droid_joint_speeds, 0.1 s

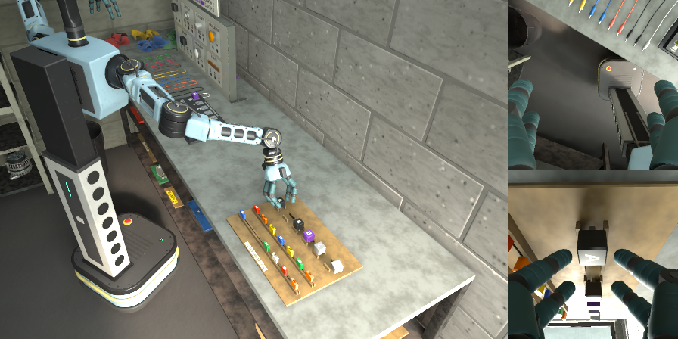R joints 103 116 -117 68 61 -68 -9, 108 -818 907, -22 -41 -88, 88 -48 0, 39, tips 19 -28 131, 19 28 131, -19 27 131, -19 -27 131. L joints 153 52 -121 98 -52 107 -50, 401 269 1262, 0 0 -100, 0 -100 0, 112, tips 19 66 131, 19 -66 131, -19 -66 131, -19 66 131. Torso joints 731. Base. Camera -778 -1250 1828, 66 41 -63, 53 -85 1

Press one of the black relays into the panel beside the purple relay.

[0.01, -0.04, -0.02, -0.04, 0.02, 0.01, 0.00, 0.65, 0.000, 0.000, 0.000, 0.000, 0.000, 0.000, 0.000, 0.000, 0.000, 0.000, 0.000, 0.000, 0.00, 0.00, 0.00, 0.00, 0.00, 0.00, 0.00, 0.00, 0.000, 0.000, 0.000, 0.000, 0.000, 0.000, 0.000, 0.000, 0.000, 0.000, 0.000, 0.000, 0.000, 0.000, 0.000, 0.00]
